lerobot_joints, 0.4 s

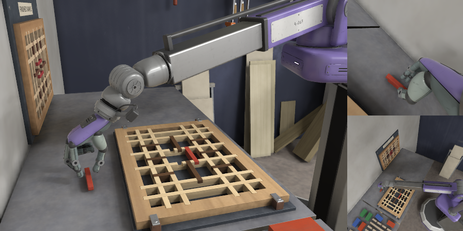R joints -37 78 303 -9 -42 15, 755 527 838, 0 -1 -100, 89 45 0, 22, tips 15 29 121, 23 66 123, 6 66 123, -9 31 78, -18 32 70. Torso joints 700. Base. Camera 519 1143 1202, 5 -94 -34, -100 -5 0
{"j1.pos": -37.1, "j2.pos": 78.2, "j3.pos": 303.1, "j4.pos": -9.5, "j5.pos": -41.9, "j6.pos": 15.0, "grip.pos": 24, "thumb_x.pos": 14.6, "thumb_y.pos": 28.8, "thumb_z.pos": 121.5, "index_x.pos": 23.4, "index_y.pos": 66.2, "index_z.pos": 122.9, "middle_x.pos": 6.3, "middle_y.pos": 66.0, "middle_z.pos": 122.7, "ring_x.pos": -8.5, "ring_y.pos": 31.4, "ring_z.pos": 78.5, "little_x.pos": -18.3, "little_y.pos": 32.3, "little_z.pos": 70.1, "t1.pos": 699.9, "forward.pos": 0.0, "left.pos": 0.0, "turn_left.pos": 0.0}

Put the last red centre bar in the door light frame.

{"j1.pos": -37.0, "j2.pos": 76.9, "j3.pos": 306.1, "j4.pos": -9.0, "j5.pos": -40.7, "j6.pos": 14.9, "grip.pos": 12, "thumb_x.pos": 14.6, "thumb_y.pos": 34.0, "thumb_z.pos": 121.7, "index_x.pos": 23.5, "index_y.pos": 59.7, "index_z.pos": 122.0, "middle_x.pos": 6.3, "middle_y.pos": 59.4, "middle_z.pos": 122.8, "ring_x.pos": -8.5, "ring_y.pos": 31.4, "ring_z.pos": 77.8, "little_x.pos": -18.0, "little_y.pos": 32.7, "little_z.pos": 70.2, "t1.pos": 699.9, "forward.pos": -0.1, "left.pos": 0.2, "turn_left.pos": 0.0}
